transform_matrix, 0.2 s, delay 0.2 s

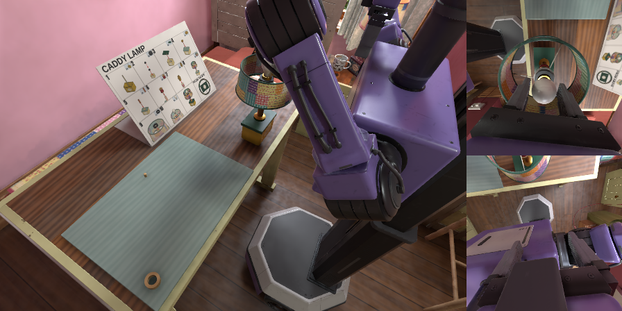R 147 -145 1166, 0 0 -100, 0 -100 0, 94. L 375 -116 1049, 0 0 -100, 97 -25 0, 54. Base. Camera 175 546 1436, 26 -58 -77, -89 -46 5
right matrix: 1.000 0.000 -0.002 0.147 0.000 -1.000 0.001 -0.145 -0.002 -0.001 -1.000 1.166; gripper: 0.094
left matrix: 0.248 0.969 0.000 0.375 0.969 -0.248 0.003 -0.116 0.003 -0.001 -1.000 1.049; gripper: 0.054
base: 0.000 0.000 0.000

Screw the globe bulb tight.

right matrix: 1.000 0.000 -0.001 0.147 0.000 -1.000 0.001 -0.145 -0.001 -0.001 -1.000 1.166
left matrix: 0.071 0.997 -0.001 0.375 0.997 -0.071 0.003 -0.116 0.003 -0.001 -1.000 1.047; gripper: 0.031
